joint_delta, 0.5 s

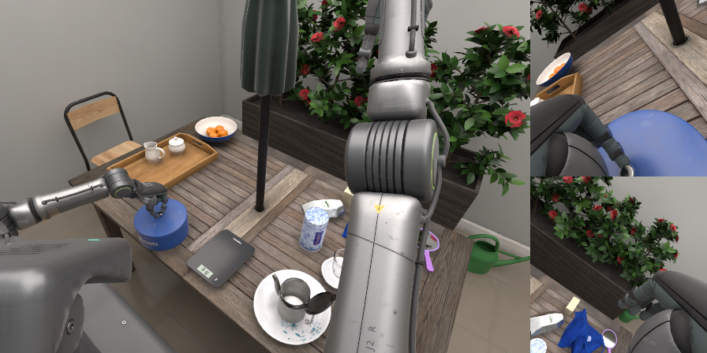R joints 121 9 36 14 -116 25, 710 16 1526, 0 0 -100, 100 0 0, 114, tips 18 -13 147, 25 124 148, 5 125 149, -15 125 145, -33 123 122. L joints -8 70 111 50 -58 34, 501 605 855, 0 0 -100, -98 -18 0, 9, tips 20 -33 148, 21 -66 150, 8 -54 74, -12 -51 67, -26 -50 60. Torso joints 716. Camera 80 -172 1703, 64 44 -63, 60 -79 5

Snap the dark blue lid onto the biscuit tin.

R503499491499506499500 L503472486485499480491t504479494i501521492m500500500r500501500l501500500
